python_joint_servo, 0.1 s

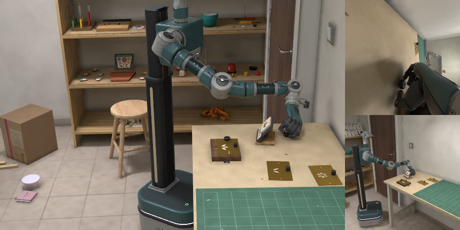R joints 62 4 -58 45 1 -101 49, 672 -160 3, -35 -50 -80, 83 -56 -1, 19, tips 17 22 106, 17 70 108, 6 44 74, -10 40 66, -21 39 60. Torso joints 641. Base. Camera 1340 -2020 960, -51 76 -40, 84 54 -4
arm.servo_j([1.082, 0.072, -1.008, 0.778, 0.017, -1.767, 0.861])
arm.gripper.move(0.019)
arm.move_thumb(0.017, 0.022, 0.106)
arm.move_index(0.017, 0.070, 0.108)
arm.move_middle(0.006, 0.044, 0.074)
arm.move_ring(-0.010, 0.040, 0.066)
arm.move_little(-0.021, 0.039, 0.060)
torso.move(0.641)
base.move(0.000, 0.000, 0.000)

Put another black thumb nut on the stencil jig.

arm.servo_j([1.080, 0.075, -1.008, 0.782, 0.016, -1.766, 0.862])
arm.gripper.move(0.015)
arm.move_thumb(0.017, 0.025, 0.106)
arm.move_index(0.018, 0.065, 0.108)
